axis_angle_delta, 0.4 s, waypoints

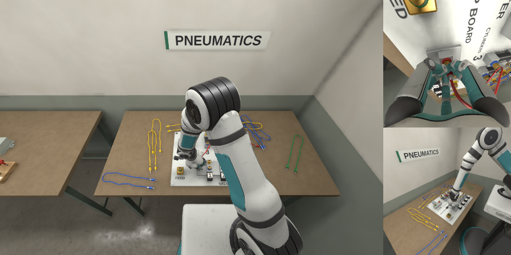R 447 145 76, 16 -28 -95, 47 -82 33, 6, tips 0 -2 138, 8 1 143, 10 12 144, -12 10 143, -9 0 143. Base. Camera 12 187 934, 64 0 -77, 0 -100 0

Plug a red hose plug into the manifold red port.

position: 0.1 0.1 0.3; rotation: 0.33 0.90 0.27 0.4; gripper: 3.3; thumb: 0.0 1.9 -1.9; index: -4.2 1.0 -4.9; middle: -2.8 -3.6 -4.6; ring: 2.8 -3.2 -4.1; little: 4.2 1.1 -4.8
base: 0.0 0.0 0.0
